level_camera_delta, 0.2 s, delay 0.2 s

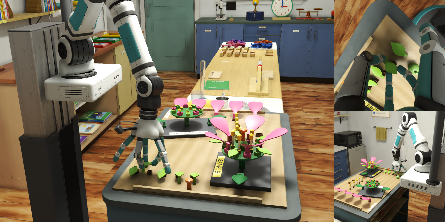R -84 574 1138, -8 99 -14, 45 16 88, 38, tips 0 -26 146, 98 -32 141, 17 22 146, -16 22 146, -96 -31 142. Base. Camera 634, -1 33 94, 100 3 0

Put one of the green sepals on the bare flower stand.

R520469581502476499485t500504498i496501502m497497498r503497498l501501501 B500500500
